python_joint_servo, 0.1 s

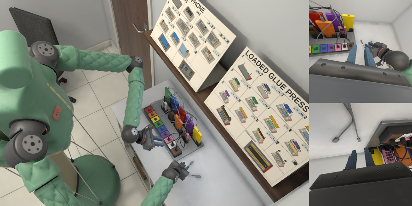R joints 45 49 -79 100 40 -29 -156, 768 -174 82, 53 48 -70, -66 75 2, 23. L joints 56 21 -88 121 7 -102 97, 631 -96 282, 76 2 -65, 9 -99 8, 23. Torso joints 916. Base. Camera 578 -699 1625, 3 54 -84, 100 -9 -3
right.servo_j([0.791, 0.863, -1.379, 1.753, 0.696, -0.499, -2.722])
right.gripper.move(0.023)
left.servo_j([0.986, 0.361, -1.543, 2.120, 0.122, -1.781, 1.688])
left.gripper.move(0.023)
torso.move(0.916)
base.move(0.000, 0.000, 0.000)

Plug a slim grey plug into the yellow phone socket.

right.servo_j([0.821, 0.842, -1.430, 1.722, 0.651, -0.484, -2.683])
left.servo_j([0.985, 0.361, -1.544, 2.119, 0.121, -1.780, 1.689])
